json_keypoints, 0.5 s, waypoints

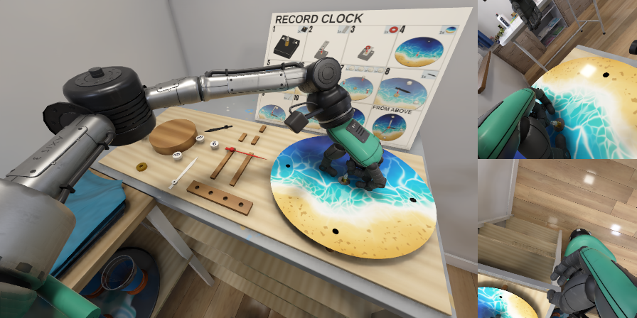R 338 -346 117, 40 82 -40, -17 -37 -92, 14, tips 15 32 125, 21 62 126, 4 62 126, -12 61 122, -28 64 109. L 495 -47 28, 0 0 -100, 32 95 0, 22, tips 17 -22 107, 16 -74 107, 6 -44 74, -10 -41 64, -21 -39 59. Base. Head 23 32. Camera 191 35 370, 62 33 -71, 38 -92 -10
{"right": {"points": [289.7, -444.9, 164.9, 340.9, -339.9, 132.6, 335.2, -352.5, 101.0], "thumb": [14.7, 32.1, 124.7], "index": [21.0, 61.6, 125.6], "middle": [3.7, 61.6, 125.7], "ring": [-12.3, 61.5, 121.7], "little": [-27.8, 63.8, 108.7]}, "left": {"points": [494.9, -46.5, 147.8, 501.3, -27.3, 27.7, 488.1, -66.8, 27.9], "thumb": [16.6, -22.3, 106.6], "index": [16.4, -73.9, 107.3], "middle": [6.3, -43.9, 73.9], "ring": [-9.8, -41.5, 64.3], "little": [-21.0, -38.7, 58.8]}, "base": [0.0, 0.0, 0.000], "head": [0.399, 0.559]}

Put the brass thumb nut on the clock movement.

{"right": {"points": [289.8, -444.9, 164.8, 341.1, -339.9, 132.5, 335.3, -352.5, 100.9], "thumb": [14.7, 32.3, 124.7], "index": [21.1, 62.3, 125.5], "ring": [-12.3, 61.4, 121.7], "little": [-27.7, 64.2, 108.8]}, "left": {"points": [495.0, -46.2, 163.5, 500.5, -29.8, 43.4, 489.2, -63.5, 43.5], "thumb": [16.6, -25.0, 105.7], "index": [16.9, -69.4, 106.3], "middle": [6.3, -43.9, 71.1], "ring": [-9.7, -40.9, 62.2], "little": [-20.6, -39.6, 57.1]}, "base": [0.1, 0.0, 0.000]}
